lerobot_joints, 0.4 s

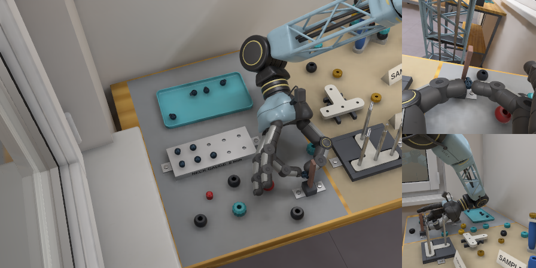R joints 14 74 49 88 -15 100 -57, 499 206 829, -93 -5 -35, -11 98 15, 7, tips 0 -17 158, 30 94 176, 0 14 161, -30 94 176. Torso joints 448. Base. Camera -47 462 1715, 62 -6 -78, -19 -98 -8
{"j1.pos": 13.9, "j2.pos": 73.8, "j3.pos": 49.3, "j4.pos": 88.4, "j5.pos": -14.5, "j6.pos": 100.1, "j7.pos": -57.0, "grip.pos": 5, "thumb_x.pos": 0.0, "thumb_y.pos": -17.1, "thumb_z.pos": 158.2, "index_x.pos": 30.3, "index_y.pos": 94.3, "index_z.pos": 176.4, "middle_x.pos": 0.0, "middle_y.pos": 13.5, "middle_z.pos": 160.7, "ring_x.pos": -30.3, "ring_y.pos": 94.5, "ring_z.pos": 176.1, "t1.pos": 447.5, "forward.pos": 0.0, "left.pos": 0.0, "turn_left.pos": 0.0}

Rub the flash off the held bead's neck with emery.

{"j1.pos": 14.3, "j2.pos": 71.5, "j3.pos": 50.3, "j4.pos": 89.3, "j5.pos": -13.1, "j6.pos": 101.0, "j7.pos": -56.5, "grip.pos": 0, "thumb_x.pos": 0.0, "thumb_y.pos": -7.9, "thumb_z.pos": 152.8, "index_x.pos": 30.3, "index_y.pos": 94.4, "index_z.pos": 176.3, "middle_x.pos": 0.0, "middle_y.pos": -3.2, "middle_z.pos": 150.0, "ring_x.pos": -30.3, "ring_y.pos": 94.3, "ring_z.pos": 176.1, "t1.pos": 447.6, "forward.pos": -0.1, "left.pos": 0.0, "turn_left.pos": 0.0}
